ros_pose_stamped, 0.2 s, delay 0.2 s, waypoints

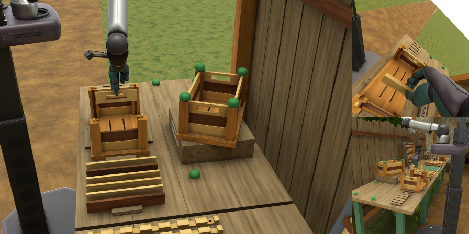R 299 -249 245, -4 -16 -99, 25 95 -16, 5, tips 15 37 124, 24 57 125, 7 57 125, -11 43 56, -22 42 51. Base. Camera -93 -1647 977, 36 78 -51, 91 -42 1
pose: {position: {x: 0.2986, y: -0.2491, z: 0.2448}, orientation: {x: -0.128, y: -0.988, z: 0.081, w: 0.009}}
gripper: {position: 0.0048}
thumb: {thumb_x: 0.0150, thumb_y: 0.0371, thumb_z: 0.1242}
index: {index_x: 0.0237, index_y: 0.0567, index_z: 0.1252}
middle: {middle_x: 0.0071, middle_y: 0.0570, middle_z: 0.1248}
ring: {ring_x: -0.0105, ring_y: 0.0425, ring_z: 0.0559}
little: {little_x: -0.0220, little_y: 0.0418, little_z: 0.0510}
base: {forward: 0.0000, left: 0.0000, turn_left: 0.000}

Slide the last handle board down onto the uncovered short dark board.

pose: {position: {x: 0.2806, y: -0.3193, z: 0.2331}, orientation: {x: -0.128, y: -0.987, z: 0.094, w: 0.013}}
gripper: {position: 0.0000}
thumb: {thumb_x: 0.0168, thumb_y: 0.0562, thumb_z: 0.1169}
index: {index_x: 0.0218, index_y: 0.0471, index_z: 0.1214}
middle: {middle_x: 0.0060, middle_y: 0.0481, middle_z: 0.1203}
ring: {ring_x: -0.0098, ring_y: 0.0417, ring_z: 0.0568}
little: {little_x: -0.0214, little_y: 0.0414, little_z: 0.0518}
base: {forward: -0.0004, left: -0.0005, turn_left: 0.000}
